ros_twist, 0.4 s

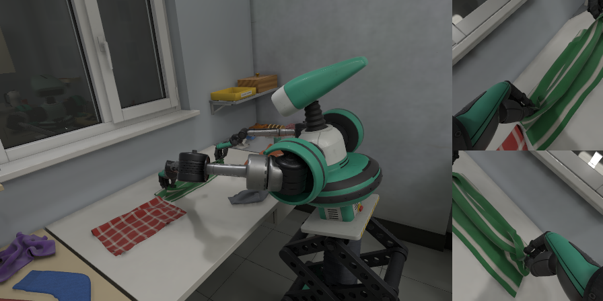R 744 -244 828, 24 9 -97, 90 34 26, 0, tips 14 51 120, 24 58 126, 4 51 124, -13 49 121, -28 51 109. L 747 128 830, 24 -9 -97, -88 40 -26, 0, tips 15 -46 125, 24 -53 127, 2 -46 125, -13 -47 122, -28 -49 110. Base. Camera -257 883 1442, 60 -72 -35, -78 -61 -9

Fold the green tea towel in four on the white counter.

right_twist: {linear: {x: 0.061, y: -0.002, z: 0.080}, angular: {x: 0.12, y: -0.29, z: 0.07}}
right_gripper: {position: 0.000}
right_thumb: {thumb_x: 0.000, thumb_y: 0.000, thumb_z: 0.000}
right_index: {index_x: 0.000, index_y: 0.000, index_z: 0.000}
right_middle: {middle_x: 0.000, middle_y: 0.000, middle_z: 0.000}
right_ring: {ring_x: 0.000, ring_y: 0.000, ring_z: 0.000}
right_little: {little_x: 0.000, little_y: 0.000, little_z: 0.000}
left_twist: {linear: {x: 0.061, y: -0.001, z: 0.080}, angular: {x: -0.14, y: -0.30, z: -0.05}}
left_gripper: {position: 0.000}
left_thumb: {thumb_x: 0.000, thumb_y: 0.000, thumb_z: 0.000}
left_index: {index_x: 0.000, index_y: 0.000, index_z: 0.000}
left_middle: {middle_x: 0.000, middle_y: 0.000, middle_z: 0.000}
left_ring: {ring_x: 0.000, ring_y: 0.000, ring_z: 0.000}
left_little: {little_x: 0.000, little_y: 0.000, little_z: 0.000}
cmd_vel: {linear: {x: 0.000, y: 0.000}, angular: {z: 0.000}}
